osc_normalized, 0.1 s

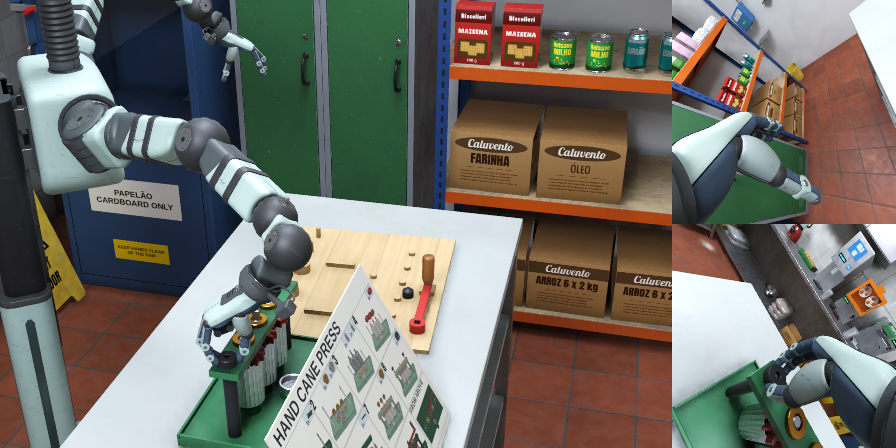R 165 -731 166, -2 -2 -100, -94 34 1, 22, tips 13 22 104, 20 57 105, 4 56 104, -9 37 47. L 489 275 246, 0 0 -100, -100 0 0, 81, tips 13 10 103, 18 -89 104, 3 -89 105, -11 -90 102. Base. Camera -88 -1901 1013, 31 83 -47, 93 -36 -3

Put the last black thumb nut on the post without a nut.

[0.001, 0.000, 0.006, 0.006, -0.016, 0.007, 0.78, -0.006, -0.056, 0.012, 0.006, 0.031, 0.013, 0.000, 0.025, 0.012, 0.000, 0.000, 0.000, 0.000, 0.000, 0.000, 0.000, 0.000, 0.000, -1.00, 0.000, 0.000, 0.000, 0.000, 0.000, 0.000, 0.000, 0.000, 0.000, 0.000, 0.000, 0.000, 0.000, 0.000, 0.000]
